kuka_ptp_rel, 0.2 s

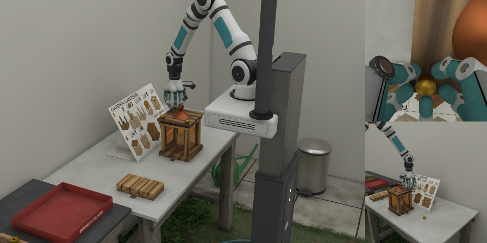R joints 23 35 112 0 33 -67, 506 -193 221, 0 0 -100, 72 69 0, 32, tips 0 -24 146, 23 -8 146, 14 20 147, -14 20 146, -23 -8 147. Torso joints 839. Base. Camera -486 1676 1073, 41 -81 -41, -89 -45 -1

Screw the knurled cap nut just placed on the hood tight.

PTP_REL {A1 0.00, A2 0.05, A3 -0.07, A4 0.00, A5 0.06, A6 -21.85}
GRIP(32.2)
